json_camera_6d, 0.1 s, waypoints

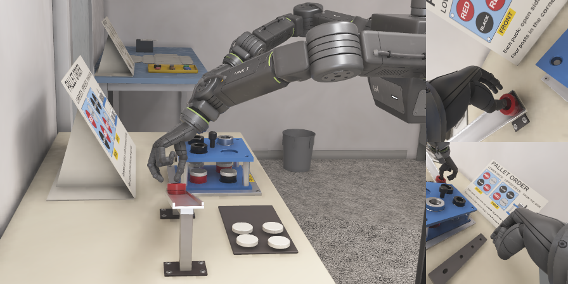R -3 -105 1620, -16 99 1, -88 -14 -45, 0, tips 17 37 67, 15 40 104, 5 37 62, -8 34 55, -19 33 51. L -94 74 1258, 0 100 -3, 99 0 12, 20, tips 13 -23 104, 20 -56 105, 5 -56 105, -8 -34 55, -18 -33 50. Camera 476, 3 -96 -26
{"right": {"position": [-0.003, -0.105, 1.620], "rotation": [0.440, 0.078, -0.895, -0.884, -0.137, -0.447], "gripper": 0.000, "thumb": [0.017, 0.037, 0.067], "index": [0.015, 0.040, 0.104], "middle": [0.005, 0.037, 0.062], "ring": [-0.008, 0.034, 0.055], "little": [-0.019, 0.033, 0.051]}, "left": {"position": [-0.094, 0.074, 1.258], "rotation": [-0.117, 0.030, 0.993, 0.993, 0.002, 0.117], "gripper": 0.020, "thumb": [0.013, -0.023, 0.104], "index": [0.020, -0.056, 0.105], "middle": [0.005, -0.056, 0.105], "ring": [-0.008, -0.034, 0.055], "little": [-0.018, -0.033, 0.050]}}

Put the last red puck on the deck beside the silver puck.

{"right": {"position": [-0.004, -0.105, 1.620], "rotation": [0.435, 0.082, -0.897, -0.887, -0.136, -0.442], "gripper": 0.000, "thumb": [0.018, 0.037, 0.067], "index": [0.015, 0.040, 0.105], "middle": [0.005, 0.037, 0.062], "ring": [-0.008, 0.034, 0.055], "little": [-0.019, 0.033, 0.050]}, "left": {"position": [-0.094, 0.085, 1.258], "rotation": [-0.118, 0.022, 0.993, 0.993, 0.002, 0.118], "gripper": 0.021, "thumb": [0.013, -0.022, 0.104], "index": [0.020, -0.055, 0.105], "middle": [0.005, -0.055, 0.105], "ring": [-0.008, -0.034, 0.055], "little": [-0.017, -0.032, 0.050]}}
